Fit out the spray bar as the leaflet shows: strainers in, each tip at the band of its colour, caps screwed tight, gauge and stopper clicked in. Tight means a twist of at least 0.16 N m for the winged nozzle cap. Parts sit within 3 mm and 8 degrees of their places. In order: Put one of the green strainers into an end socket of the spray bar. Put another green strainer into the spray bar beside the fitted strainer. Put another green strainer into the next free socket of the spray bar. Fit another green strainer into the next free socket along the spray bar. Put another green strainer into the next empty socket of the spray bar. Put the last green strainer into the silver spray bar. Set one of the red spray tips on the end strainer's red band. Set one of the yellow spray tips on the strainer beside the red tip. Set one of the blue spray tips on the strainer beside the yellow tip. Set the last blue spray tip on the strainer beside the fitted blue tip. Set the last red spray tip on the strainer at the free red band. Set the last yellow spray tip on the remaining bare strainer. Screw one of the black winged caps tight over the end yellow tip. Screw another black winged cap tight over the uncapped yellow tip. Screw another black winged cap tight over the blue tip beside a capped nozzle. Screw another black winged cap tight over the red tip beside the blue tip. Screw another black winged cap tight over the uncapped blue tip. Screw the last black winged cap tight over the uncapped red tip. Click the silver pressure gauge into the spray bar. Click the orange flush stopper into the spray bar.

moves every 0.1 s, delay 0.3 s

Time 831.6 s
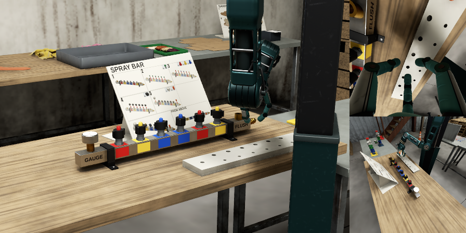C516 R568628701499600500539500408040t500472652i524514653m475514653e550587625

R551511519500515499500
R550510519501515499500
R545510518501514499500
R538509515500511500500
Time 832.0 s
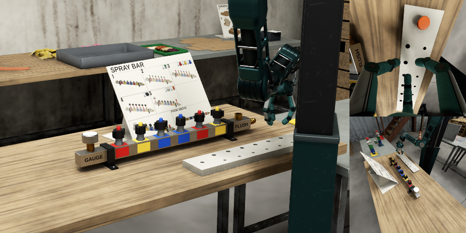C516 R590633709499600500518500402040t500472652i524514653m475514653e558584635

R525506510500507500500
R514504505501504499500
R506503502501502499500
R502501501
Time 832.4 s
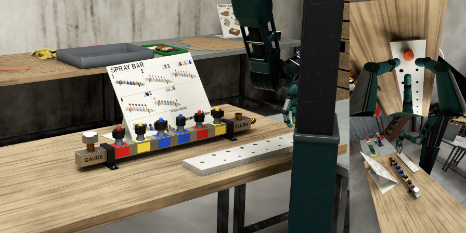C516 R609637716499600499499499400040t500472652i524514653m475514653e568579645

hold
hold
R500500501500501500500
hold
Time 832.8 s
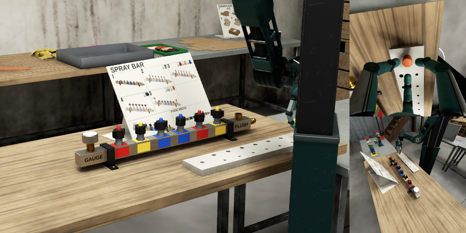C516 R611638717500600500497500400040t500472652i524514653m475514653e571577647

hold
hold
R500506500
R500513500t500503500i497498500m503499500
R500517500t500509500i492496500m507496500
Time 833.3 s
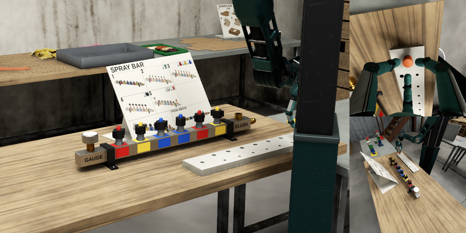C516 R611638717500600500496500400040t500472652i524514653m475514653e571577647

R500516500t500512500i489494500m510494500
R500512500t500512500i489494500m511494500
R500508500t500503499i495497498m504497498
R500505499t500513492i482489488m519489488
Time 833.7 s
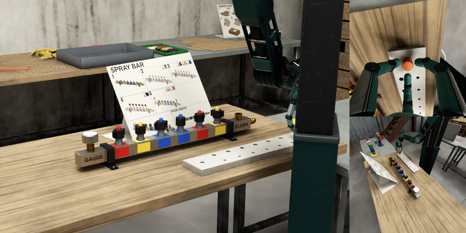C516 R611643717500600500496500400034t500475653i522513653m477513653e571577647

Rt500526484i467481475m533481475
R500500500t500531481i463479469m537479470
Rt500529483i464479471m536479471
R500499500
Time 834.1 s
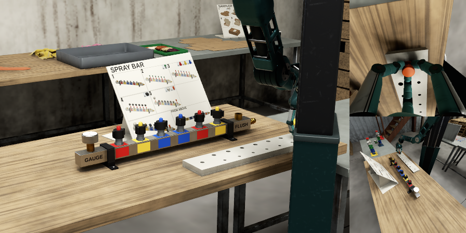C516 R611647717500600500496500400017t500484652i514508652m485509652e571577648

R500494500
R499488500
R497480501500499500500
R492472504500497500500
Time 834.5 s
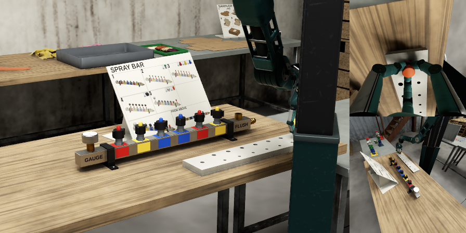C516 R612647717500600500496500400013t500487651i513508652m486508652e571577648

R480468509500496500500
R467469514500495500500
R458473517499494500500
R453479520499494500500
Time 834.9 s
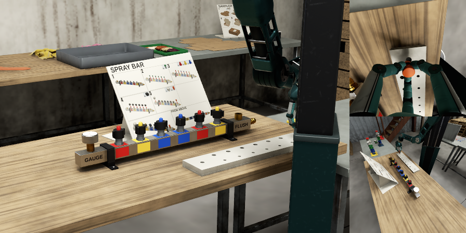C516 R610638718500600501498500400013t500487651i513508652m486508652e570577647

R450484522500494500500
R450488522500494500500
R449492521500494501500
R449494521500494501500
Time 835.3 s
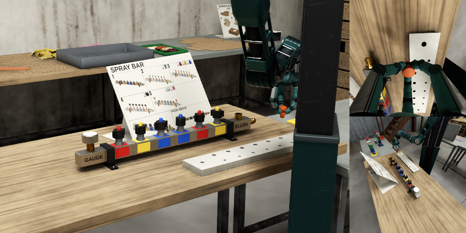C516 R594627725500600500506500400013t500487651i513508652m486508652e564578650

R454496520500494500500
R462497517500495500500
R474498511501497500500
R485499506501498501500
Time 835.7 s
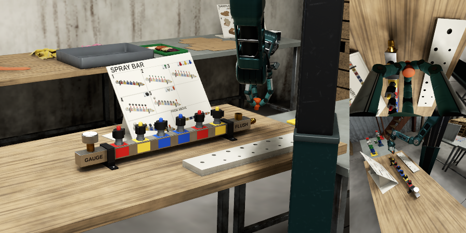C516 R572623735500600500515500401013t500487651i513508652m486508652e557577655

R493500502
R497499501
hold
hold
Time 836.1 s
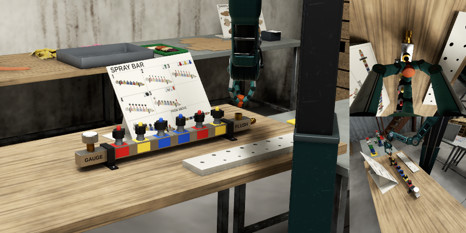C516 R560622740500600500520500402013t500487651i513508652m486508652e553575659

hold
Ri464480469
hold
hold
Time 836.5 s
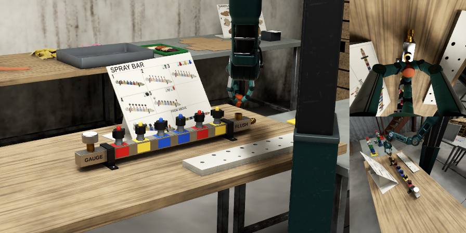C516 R559622741500600500520500402013t500487651i513508652m486508652e553575659

R501502501495500499500
R501504502492500498500
R500506502494500498500
R499508501
R500511500
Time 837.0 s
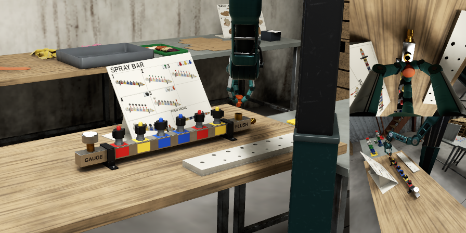C516 R559622741500600498520498402013t500487651i513508652m486508652e553574660

R500512499
R500510499
R500508500
R500508500
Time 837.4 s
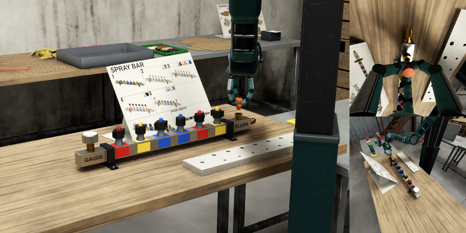C516 R559626741502600492520492402013t500487651i513508652m486508652e553572663

R500507500
R500507500
R500507500
hold
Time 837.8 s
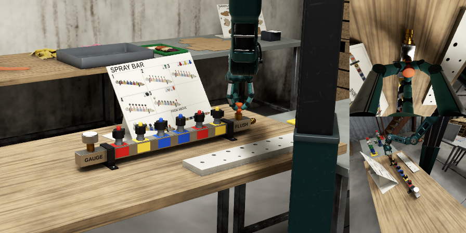C516 R559630741502600492520492402013t500487651i513508652m486508652e553572663

R500501500
hold
hold
R500503499
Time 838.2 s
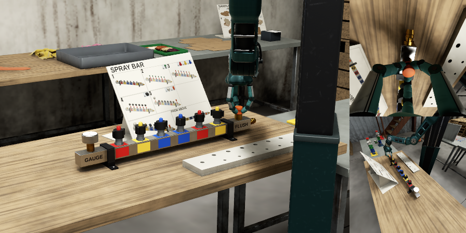C516 R559633741502600492520492402013t500487651i513508652m486508652e553572663

R500506499
R500508499
R500511499
R500513499
R500516499
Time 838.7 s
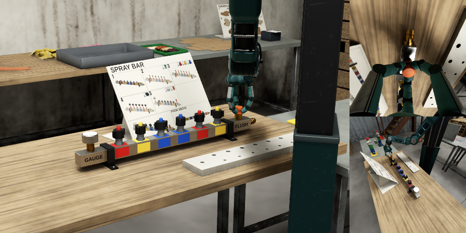C516 R559633741502600493520493402013t500487651i513508652m486508652e553572663

R500518500
R500520500
hold
hold
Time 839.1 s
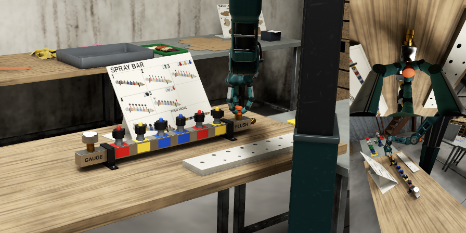C516 R559633741502600493520493402013t500487651i513508652m485508651e553572664

R500514500
R500509499
R500503499
R500498499
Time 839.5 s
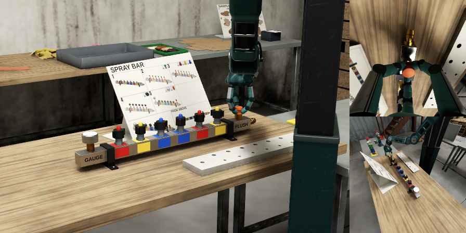C516 R559633741502600493520493402013t500487651i513508652m485508651e553572664

R500497499
hold
hold
hold
